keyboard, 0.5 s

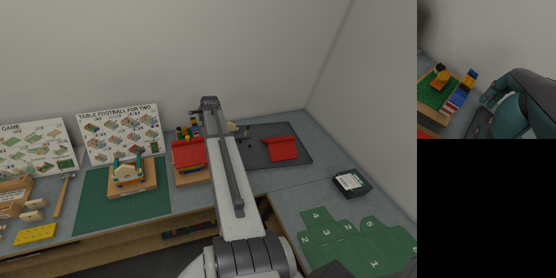R -32 709 811, -1 100 0, -18 0 98, 32, tips 15 24 122, 24 71 123, 7 71 123, -8 31 78, -18 33 70. Base. Head -36 46. Camera 912, 0 72 69, 100 0 0

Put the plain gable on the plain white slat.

> d88 f29 w72 e1 x1
